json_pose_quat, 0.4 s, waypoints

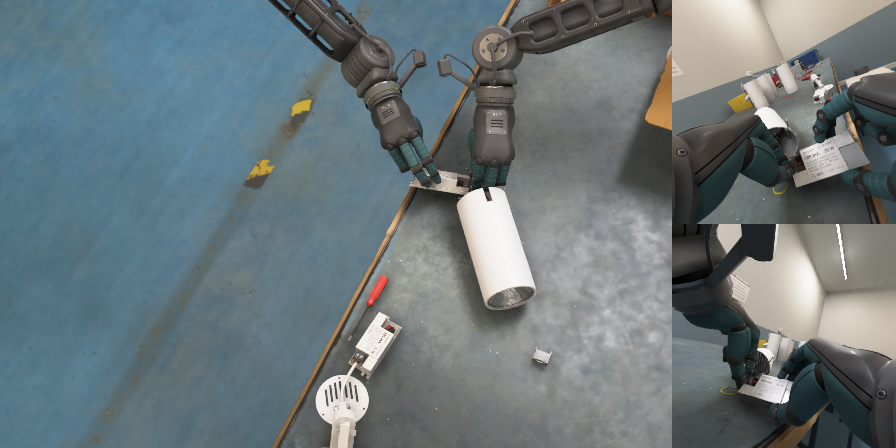R 465 198 35, 35 65 -67, 70 29 65, 34, tips 15 22 124, 24 71 125, 6 71 125, -10 43 56. L 456 274 28, 33 -1 -94, -84 -45 -29, 0, tips 15 -39 125, 17 -52 125, 6 -43 74, -10 -40 66. Base. Camera 1242 498 1352, -42 -27 -87, -42 90 -8
{"right": {"position": [0.465, 0.198, 0.035], "rotation": [0.003, -0.436, -0.804, -0.405], "gripper": 0.034, "thumb": [0.015, 0.022, 0.124], "index": [0.024, 0.071, 0.125], "middle": [0.006, 0.071, 0.125], "ring": [-0.010, 0.043, 0.056]}, "left": {"position": [0.456, 0.274, 0.028], "rotation": [0.084, -0.839, 0.516, -0.148], "gripper": 0.000, "thumb": [0.015, -0.039, 0.125], "index": [0.017, -0.052, 0.125], "middle": [0.006, -0.043, 0.074], "ring": [-0.010, -0.040, 0.066]}, "base": [0.000, 0.000, 0.000]}

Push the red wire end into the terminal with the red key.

{"right": {"rotation": [0.003, -0.435, -0.804, -0.405], "gripper": 0.019, "thumb": [0.018, 0.051, 0.115], "index": [0.022, 0.056, 0.121], "middle": [0.006, 0.058, 0.121]}, "left": {"position": [0.455, 0.274, 0.028], "thumb": [0.016, -0.047, 0.123], "index": [0.017, -0.046, 0.124], "middle": [0.006, -0.043, 0.072], "ring": [-0.010, -0.040, 0.063]}}
